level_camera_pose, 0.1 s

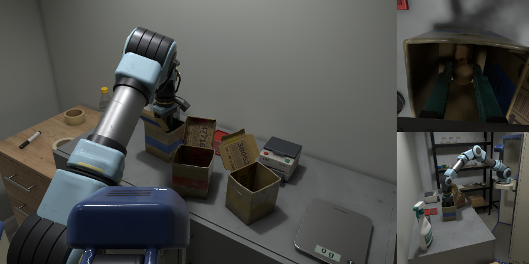R -92 638 995, 0 100 0, -60 0 -80, 30. Camera 696, 2 52 85, 100 -4 0
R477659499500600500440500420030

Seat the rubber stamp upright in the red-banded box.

R477654499500600500440500420022
